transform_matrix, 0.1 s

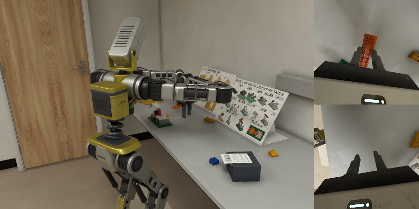R 311 -217 112, 0 1 -100, 100 -5 0, 40. L 538 -22 78, 1 0 -100, -2 -100 0, 31. Base. Camera -881 -964 644, 74 60 -32, 62 -79 -4
right matrix: 0.045 0.999 0.003 0.311 0.999 -0.045 0.007 -0.217 0.007 0.003 -1.000 0.112; gripper: 0.040
left matrix: 1.000 -0.022 0.013 0.538 -0.022 -1.000 0.002 -0.022 0.013 -0.002 -1.000 0.078; gripper: 0.031
base: 0.000 0.000 0.000

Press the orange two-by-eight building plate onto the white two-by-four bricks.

right matrix: 0.051 0.999 -0.002 0.310 0.999 -0.051 -0.004 -0.230 -0.004 -0.002 -1.000 0.112
left matrix: 0.990 0.143 0.004 0.519 0.143 -0.990 0.001 -0.013 0.004 0.000 -1.000 0.100; gripper: 0.000
